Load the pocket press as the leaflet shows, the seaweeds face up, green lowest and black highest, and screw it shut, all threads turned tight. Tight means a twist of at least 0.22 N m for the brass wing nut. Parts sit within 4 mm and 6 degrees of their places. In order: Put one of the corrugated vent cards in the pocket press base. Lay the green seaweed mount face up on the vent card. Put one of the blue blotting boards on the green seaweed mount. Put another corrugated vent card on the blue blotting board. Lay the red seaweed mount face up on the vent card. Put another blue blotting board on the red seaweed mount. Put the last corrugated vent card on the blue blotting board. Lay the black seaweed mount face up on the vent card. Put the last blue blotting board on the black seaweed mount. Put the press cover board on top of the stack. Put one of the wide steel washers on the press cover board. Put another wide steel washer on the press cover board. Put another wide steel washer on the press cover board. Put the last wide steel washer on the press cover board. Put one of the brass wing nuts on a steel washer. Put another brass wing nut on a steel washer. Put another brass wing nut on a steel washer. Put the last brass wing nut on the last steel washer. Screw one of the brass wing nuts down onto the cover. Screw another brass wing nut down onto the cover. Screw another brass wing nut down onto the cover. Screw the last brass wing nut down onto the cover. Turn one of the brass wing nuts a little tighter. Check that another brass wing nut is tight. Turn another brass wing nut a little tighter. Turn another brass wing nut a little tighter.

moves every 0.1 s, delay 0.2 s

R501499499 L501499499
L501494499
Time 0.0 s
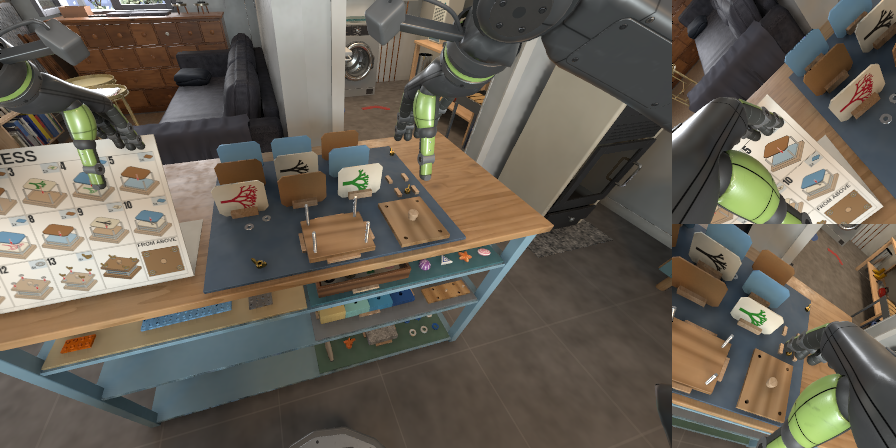C544 R530549342500600500490500599096t515488623i521606624m504606625r487607622l472604602e602528299 L413553344500600500510500401096t515512623i521394624m504394625r487393622l472396602e378548270 E495544

L501487499
L500479499
L501475499
L501476499
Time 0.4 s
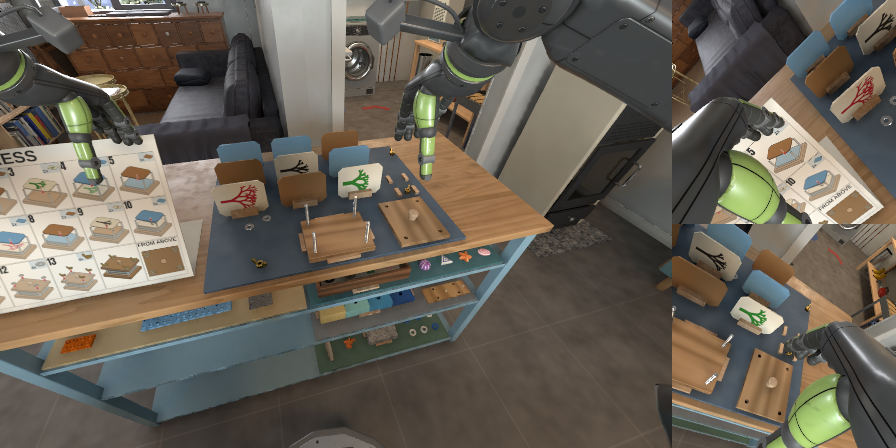C544 R530549342500600499490501599096t515488623i521606624m504606625r487607622l472604602e602528299 L413550344500600500510500401096t515512623i521394624m504394625r487393622l472396602e378547270 E495544

L501480499
L501488499
hold
hold
